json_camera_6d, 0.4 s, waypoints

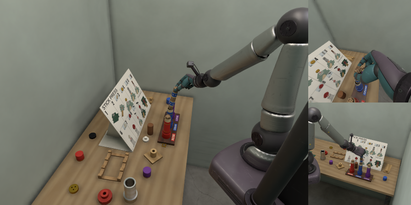R 118 -76 1050, -68 49 55, 20 -59 78, 12, tips 16 28 124, 15 66 126, 7 45 67, -10 42 59, -22 41 54. Base. Camera 834, 4 -81 -58
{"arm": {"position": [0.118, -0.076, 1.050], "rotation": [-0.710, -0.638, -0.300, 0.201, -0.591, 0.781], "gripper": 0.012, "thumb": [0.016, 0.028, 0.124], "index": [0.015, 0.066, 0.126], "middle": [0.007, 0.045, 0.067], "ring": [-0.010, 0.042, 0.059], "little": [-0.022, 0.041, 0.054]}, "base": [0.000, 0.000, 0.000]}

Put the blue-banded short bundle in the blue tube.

{"arm": {"position": [0.098, -0.048, 1.075], "rotation": [-0.819, -0.538, -0.200, 0.197, -0.592, 0.781], "gripper": 0.000, "thumb": [0.017, 0.034, 0.123], "index": [0.015, 0.060, 0.124], "middle": [0.007, 0.045, 0.067], "ring": [-0.010, 0.042, 0.059], "little": [-0.021, 0.040, 0.054]}, "base": [0.000, 0.000, 0.000]}
